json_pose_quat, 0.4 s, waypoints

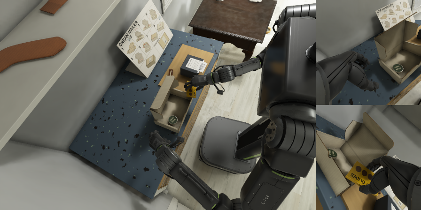R 381 -68 924, 36 4 -93, 90 26 36, 49, tips 12 11 105, 20 72 106, 6 72 105, -8 36 47, -18 35 43. L 442 257 1002, -10 -33 -94, -95 30 0, 56, tips 12 -6 105, 18 -74 105, 3 -74 105, -10 -74 102, -24 -76 91. Base. Camera 312 391 1759, 25 -34 -91, -94 -31 -14
{"right": {"position": [0.381, -0.068, 0.924], "rotation": [0.134, 0.594, 0.783, 0.129], "gripper": 0.049, "thumb": [0.012, 0.011, 0.105], "index": [0.020, 0.072, 0.106], "middle": [0.006, 0.072, 0.105], "ring": [-0.008, 0.036, 0.047], "little": [-0.018, 0.035, 0.043]}, "left": {"position": [0.442, 0.257, 1.002], "rotation": [0.142, 0.582, -0.794, 0.104], "gripper": 0.056, "thumb": [0.012, -0.006, 0.105], "index": [0.018, -0.074, 0.105], "middle": [0.003, -0.074, 0.105], "ring": [-0.010, -0.074, 0.102], "little": [-0.024, -0.076, 0.091]}, "base": [0.000, 0.000, 0.000]}

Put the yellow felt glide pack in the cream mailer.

{"right": {"position": [0.406, 0.005, 0.909], "rotation": [0.092, 0.703, 0.693, 0.131], "gripper": 0.034, "thumb": [0.015, 0.034, 0.100], "index": [0.019, 0.061, 0.105], "middle": [0.005, 0.060, 0.103], "ring": [-0.008, 0.036, 0.046]}, "left": {"thumb": [0.012, -0.005, 0.105], "little": [-0.024, -0.076, 0.092]}, "base": [0.000, 0.000, 0.001]}
